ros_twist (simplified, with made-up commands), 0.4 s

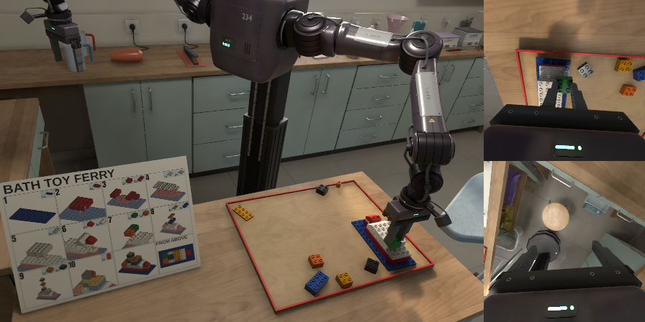R 512 -368 362, 0 0 -100, 0 -100 0, 110. L 248 666 105, 0 -1 -100, 82 -57 0, 25. Base. Camera 1053 685 779, -68 -46 -57, -60 79 8

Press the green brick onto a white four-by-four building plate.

right_twist: {linear: {x: 0.000, y: 0.000, z: 0.000}, angular: {x: 0.00, y: 0.00, z: 0.00}}
right_gripper: {position: 0.110}
left_twist: {linear: {x: -0.016, y: 0.043, z: -0.012}, angular: {x: 0.00, y: 0.00, z: 0.00}}
left_gripper: {position: 0.019}
cmd_vel: {linear: {x: 0.000, y: 0.000}, angular: {z: 0.000}}
